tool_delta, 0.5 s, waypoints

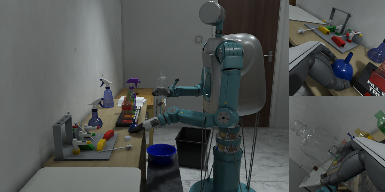R 99 300 1468, 1 -3 -100, -100 -6 0, 65, tips 15 6 126, 19 96 127, 4 77 126. L -54 460 1297, -75 47 47, 53 0 85, 40, tips 15 -8 125, 15 -82 125, 6 -44 66. Base. Camera 1225, 0 21 98, 100 2 0

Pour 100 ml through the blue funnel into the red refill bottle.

R501500500500500500485t502513500i501494501m501493499 L563503472504500514485t500489500i501510499m500499496
